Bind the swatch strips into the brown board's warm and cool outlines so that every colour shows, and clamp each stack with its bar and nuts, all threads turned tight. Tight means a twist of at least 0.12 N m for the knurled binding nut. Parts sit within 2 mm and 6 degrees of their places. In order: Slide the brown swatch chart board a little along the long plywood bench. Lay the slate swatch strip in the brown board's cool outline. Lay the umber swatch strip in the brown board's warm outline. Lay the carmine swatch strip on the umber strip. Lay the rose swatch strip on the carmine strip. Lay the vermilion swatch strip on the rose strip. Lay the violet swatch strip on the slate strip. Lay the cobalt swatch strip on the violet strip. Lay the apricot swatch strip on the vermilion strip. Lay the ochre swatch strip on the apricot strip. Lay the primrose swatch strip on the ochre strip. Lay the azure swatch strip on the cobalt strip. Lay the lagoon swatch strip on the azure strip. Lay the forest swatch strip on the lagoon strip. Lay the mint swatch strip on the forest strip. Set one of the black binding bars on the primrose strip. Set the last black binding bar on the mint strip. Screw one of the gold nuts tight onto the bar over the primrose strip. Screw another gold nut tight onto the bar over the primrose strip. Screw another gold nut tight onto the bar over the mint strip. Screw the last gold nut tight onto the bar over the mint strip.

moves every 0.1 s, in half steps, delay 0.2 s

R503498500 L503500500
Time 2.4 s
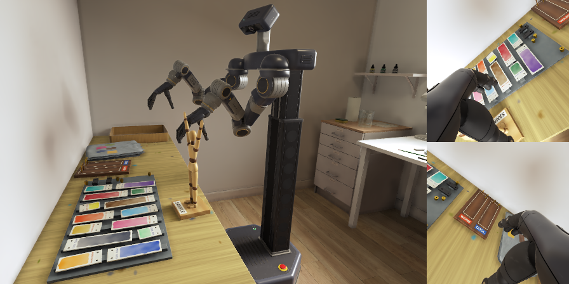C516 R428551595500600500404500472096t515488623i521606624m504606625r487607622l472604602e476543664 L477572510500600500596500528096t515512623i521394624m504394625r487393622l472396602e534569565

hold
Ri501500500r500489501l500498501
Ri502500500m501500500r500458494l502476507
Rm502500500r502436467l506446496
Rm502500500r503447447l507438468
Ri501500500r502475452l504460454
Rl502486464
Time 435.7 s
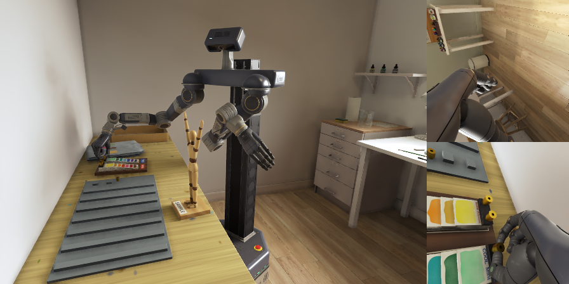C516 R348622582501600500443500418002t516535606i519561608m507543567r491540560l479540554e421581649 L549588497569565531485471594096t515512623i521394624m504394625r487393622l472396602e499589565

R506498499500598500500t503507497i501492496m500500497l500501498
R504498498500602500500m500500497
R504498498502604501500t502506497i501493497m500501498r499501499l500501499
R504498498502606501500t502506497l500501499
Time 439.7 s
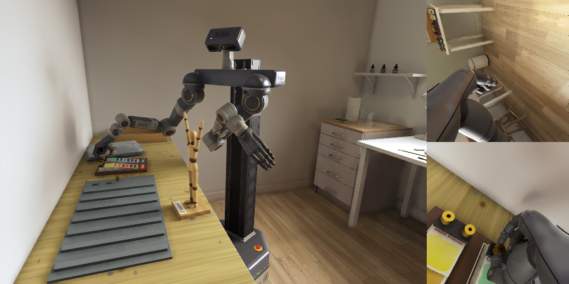C516 R348622582501600501413501451008t517531606i518564608m507544570r490540562l478539556e426588646 L549588497569565531485471594096t515512623i521394624m504394625r487393622l472396602e499589565

R499498502497404500500t501506498i501494497m500500502r500500504l501500502
R500496500497408500500t500503500i500497500m500500502l501500502
R501494498497438500500t500504498i501494497m499500500r499500500
R501494498497474500500t501509495i502489494m500500497r500500497l500500498
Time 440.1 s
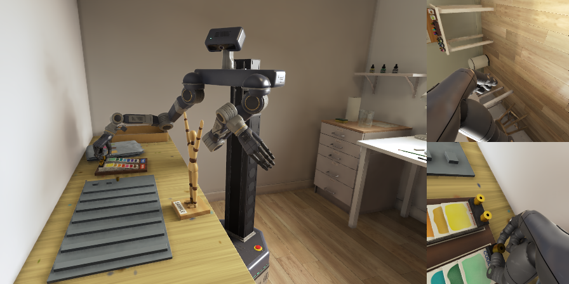C516 R348622582501600501457501410003t518534606i518561608m507543573r491540565l479539559e420580648 L549588497569565531485471594096t515512623i521394624m504394625r487393622l472396602e499589565

Rt501514492i503485491
Rt501511494i502490494m500500497r500500497
R503496500502504501500t501507497i501492496m500500497r500500497l501501498
R504496501503532500500m500500497r500500497l501501498
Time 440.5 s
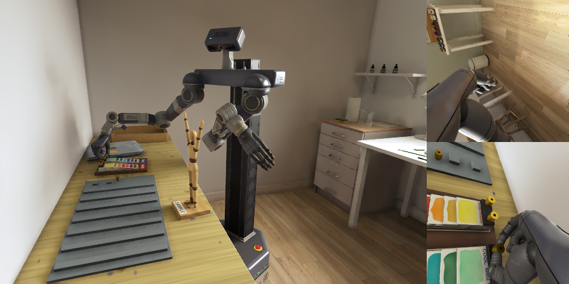C516 R347622581500600500468500405002t517534606i519560608m506543570r490540562l479539557e418579647 L549588497569565531485471594096t515512623i521394624m504394625r487393622l472396602e499589565

R503498502500568500500t501506497i500494497m500500497l501501498e531520519
R503498502500586500500t501502499i501497499m500500497r500500497l500500498
R504498501500590500500m500500497r500501498l500500498
R504498501500592500500t501503499l500500498
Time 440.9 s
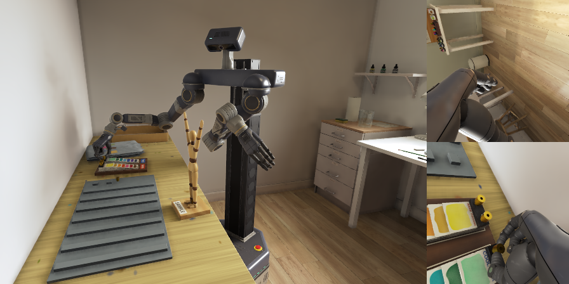C516 R348622582501600501426501433003t517534606i518560608m506544566r491540559l479540554e424583650 L549588497569565531485471594096t515512623i521394624m504394625r487393622l472396602e499589565

R506498499502596501500i500496498m500501498l500501498
R504498498502600501500r499501499
R504498498500604500500i500495498r499501499e474510437
R504498498500606500500i501496498r499501499
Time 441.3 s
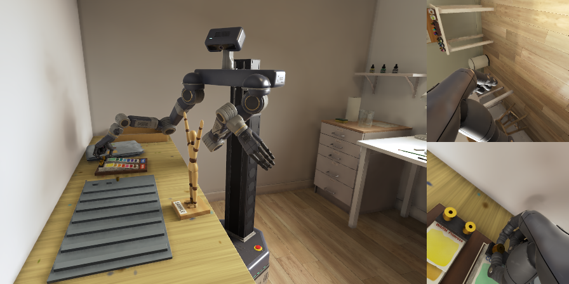C516 R348622582501600500400501499003t517534606i518560608m506544564r490541558l479541552e425589642 L549588497569565531485471594096t515512623i521394624m504394625r487393622l472396602e499589565

R504498498502606501500
R504498498503594500500t501503499i501498499m500500501e455482419
R502496497503554500500t500501500i500499500m500500501
R502496497503506500500t500499500i499501500m500500499
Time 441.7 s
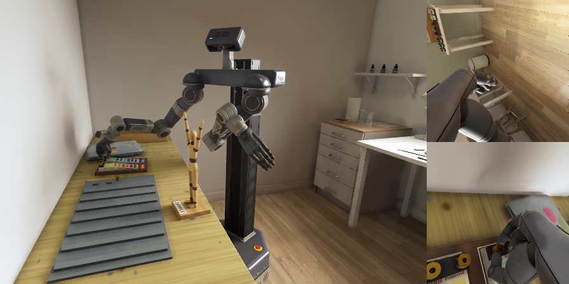C516 R348622582500600499421500561004t517533606i518559608m506545564r490542557l479541552e417588626 L549588496569565531485471594096t515512623i521394624m504394625r487393622l472396602e499589565

R502498501501454498500t500497501i499502500m500500499
R503500502500414497500t501496501i500503499e535512569
R503500502498398499500
R502500501500396500500t500499499i500502500m500500502r500499502l500499501e536500574
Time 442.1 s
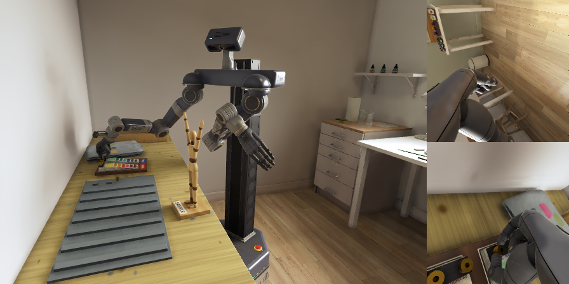C516 R348622582501600500407500538007t517531607i518562608m506545564r490542557l479541552e420589632 L549588496569565531485471594096t515512623i521394624m504394625r487393622l472396602e499589565

R502498501500396500500m500499506r501498503l500498503
R502498501498396499500t500501499m500500506r500499506l501497503
R500498500498400499500m500500506l501499505
R500498500498406499500t500503500i500497500m500500506r500500506l500500505e479460529
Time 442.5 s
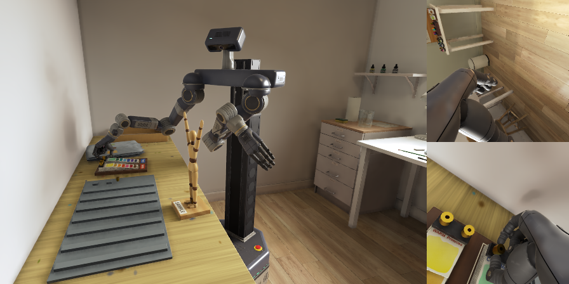C516 R348622582501600501412501453009t517530606i518563608m506544569r490540562l479539555e426587646 L549588497569565531485471594096t515512623i521394624m504394625r487393622l472396602e499589565

R500498500498408499500t500502499i500498499
R500498500498408499500t501509496i502491495m500500501r500500501l500500501
R501496498497454500500t501502499i501496498m500500501r500501500l501500501
R503496500499530502500t501509496i502489495m500500498r500501498l501500498e522528493
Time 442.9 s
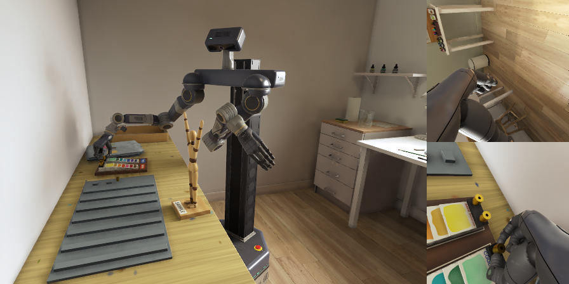C516 R348622582501600501458501409003t518534605i518560607m506544573r490540566l478539559e420579649 L549588497569565531485471594096t515512623i521394624m504394625r487393622l472396602e499589565

R504496501500580500500t502516492i503485491m500500497r500500497l501500497
R506496502500596500500i503485491r500500497
R504496501500598503500t502515492i503485492m500500497r500500497l501500497
R504496498500602503500t502513493i503486492m500500497r500500497
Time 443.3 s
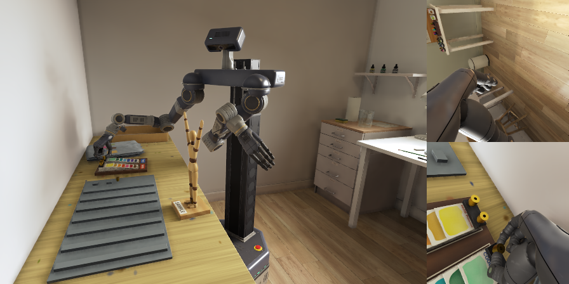C516 R348622582501600500421501438002t518535606i518560607m506544571r490540563l479539557e426586648 L549588497569565531485471594096t515512623i521394624m504394625r487393622l472396602e499589565

R504496498502606501500t501510495i502488494m500500497l500500498
R504498498500606500500t501509495i502490494m500500497r500500497l500500498e472508436
R502498497502606501500t501507496i501492496m500500497l500500498
R502496497502608501500t501505497i501493497m500500497r500501497l500501498
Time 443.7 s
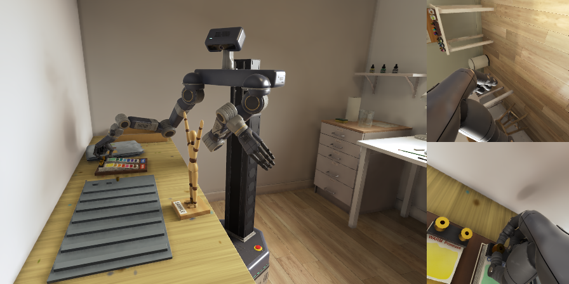C516 R348622582501600500401501511002t517534606i518560608m507544567r490540560l479539554e425591637 L549588497569565531485471595096t515512623i521394624m504394625r487393622l472396602e499589565

R502496497500594503500t501504498i500496498m500500499r500500499e457480425
R502496497502552501500t500501500i500499500m500500501r500500501l500500501
R503496500502502501500t501499500i500501500m500500502
R502496501500448500500t501498500i500502500
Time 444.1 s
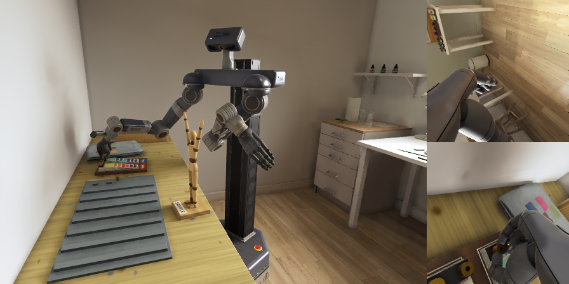C516 R349622581500600500425500566003t516534606i518560608m507544565r491540558l479540552e417588624 L549588496569565531485471594096t515512623i521394624m504394625r487393622l472396602e499589565

R502498501500412500500t501497500i500503499
R502498501500398500500e540508575
R502498501500396500500
R499498502500396500500i500501500m500500502r500500502l500500502
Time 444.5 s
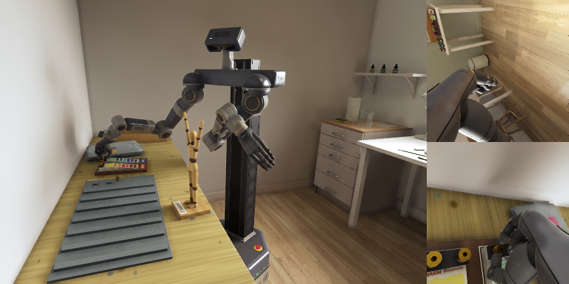C516 R348622582501600500400501507008t517531606i518563607m507544567r491540559l479540554e424591635 L549588497569565531485471594096t515512623i521394624m504394625r487393622l472396602e499589565

R500498500500396500500m500500504r500500503l500499504e506476558
R500498500497400500500m500500505r500500504
R499498502498404499500t500504500i500496500m500500506r499500505l500500504
R499496502498406499500t501503499i500497499m500500503
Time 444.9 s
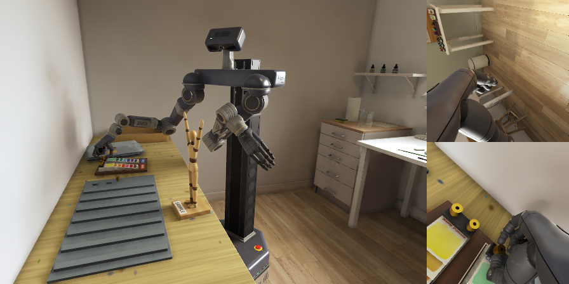C516 R348622581500600501418501443008t517531606i518564607m507544570r491540562l479539557e426587647 L549588497569565531485471594096t515512623i521394624m504394625r487393622l472396602e499589565

R500496500498408499500t501501500i500499500m500500502
R501496498497436500500t501503498i501496498
Rt501511495i502489495m500500497r500500497l501500498
R502498501500496500500t502519490i504482490
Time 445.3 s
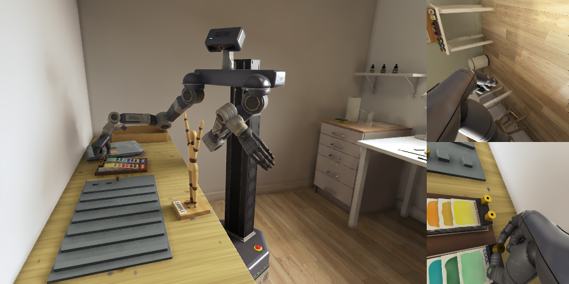C516 R348622581500600500466500406005t518533606i518562607m507544574r490540566l478539559e419579647 L549588496569565531485471594096t515512623i521394624m504394625r487393622l472396602e499589565

Rl501501497
Rt501517491i503484491m500500497r500500497l501501497
R502498501500502500500t501514492i503486492m500500497
R503500502502530501500t501512494i503488494m500500497r500500497l500500498
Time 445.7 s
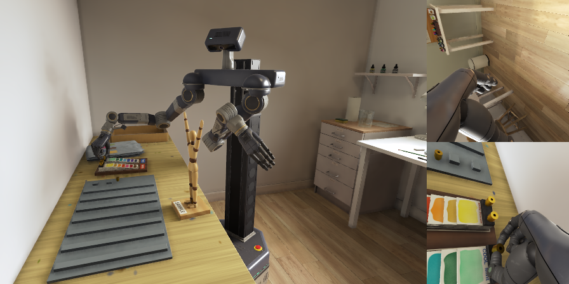C516 R348622582501600500468500405003t518534606i518560607m507544570r490540563l479540556e418579647 L549588497569565531485471594096t515512623i521394624m504394625r487393622l472396602e499589565

R504500501502566501500t501510494i501489494m500500497r500501497l500500498e533522519
R506500502500586500500t502509495i500490495m500500497l500500498
R504500501500590500500t503508496i499492496m500500497r500501497l500501498
R504498501500590500500t503507497m500500497l500501498
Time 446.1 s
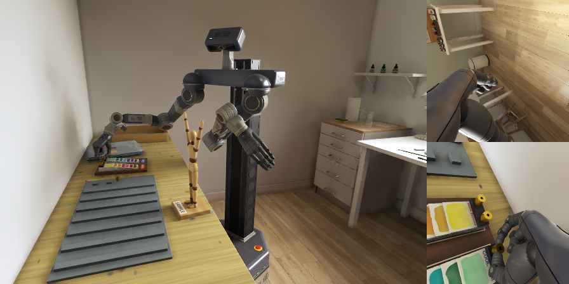C516 R348622582500600501433501426002t516535606i520560607m507544566r490541559l479540554e424583649 L549588497569565531485471594096t515512623i521394624m504394625r487393622l472396602e499589565

R506498499500590500500t503506497i499493497m500501498r500501498
R504498498500590500500i500494497m500501498l500501498e494520457
R504498498502588501500t502505498i500495498l500501499
R503498500502560501500t501502499i501498499m500499500
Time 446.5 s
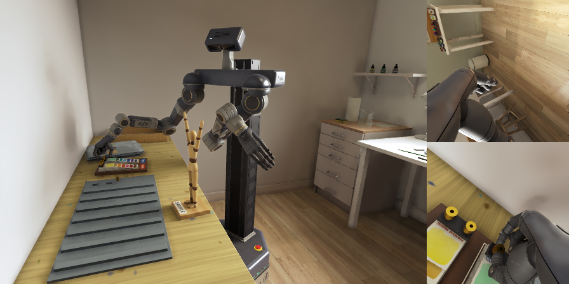C516 R348622582501600500400501493003t516534606i518560608m507545563r490542557l478542551e426589643 L549588497569565531485471594096t515512623i521394624m504394625r487393622l472396602e499589565

R503498500500520500500t500499500i501500500m500499501r500499501l500499501
R502498501501472498500t501498500i501502500l500499501
R502498501501432498500t500497501i500503500e512488543
R502498501500416500500
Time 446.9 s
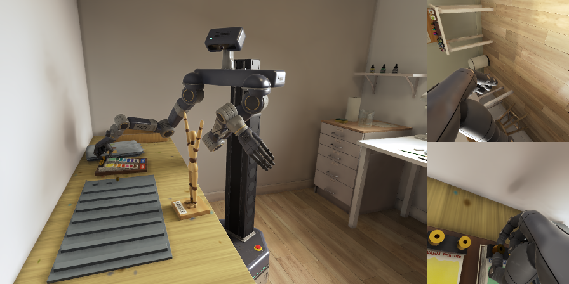C516 R348622582501600500400501501004t516533606i519561608m507544564r490541557l478541552e425590639 L549588496569565531485471594096t515512623i521394624m504394625r487393622l472396602e499589565

R500498500500412500500t500499500
R500498500498410499500m500500505r500500502l501500501
R500498500498410499500t501503500i499498500m500500511r500499509l501498508e475460524
R500496500497412500500t501505500i499495500
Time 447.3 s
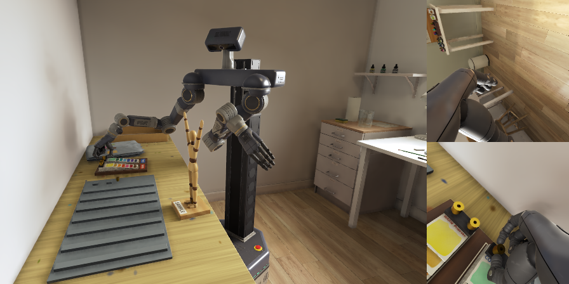C516 R348622582501600501420502440007t516531606i519563608m507544565r490541558l478541552e425585648 L549588497569565531485471594096t515512623i521394624m504394625r487393622l472396602e499589565

R500496500497414500500i500495500r500500506
R501496498497440500500t501500500i500497500
Rt501505497i502493496m500500499r500500499l500500499
R503496500500496500500t501515491i503485490m500500497r500500497l501500497
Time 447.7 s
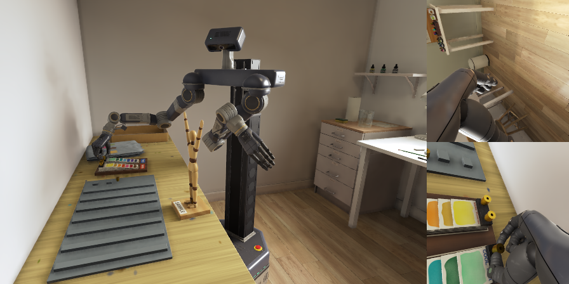C516 R348622581501600500466500406004t518533607i518561609m507544575r490540566l479539560e418578648 L549588497569565531485471594096t515512623i521394624m504394625r487393622l472396602e499589565

Rt503523484i505479484
Rt502522486m500500497r500500497l501501497
R506496499500520500500t502523485i502478484m500500497r500500497l501501497
R503496502502546501500m500500497
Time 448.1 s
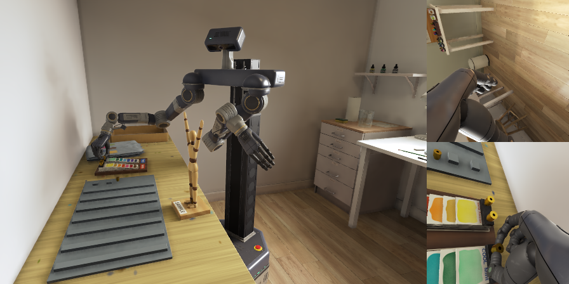C516 R348622581501600500468500405003t517534606i519560608m507544572r490540563l479539557e418578647 L549588497569565531485471594096t515512623i521394624m504394625r487393622l472396602e499589565

R502496501502560501500m500500497r500500497l500500498e524516517
R502496501500562500500t506523485m500500497r500500497l500500498
R502496501499542502500
Rm500500497r500501497l500501498
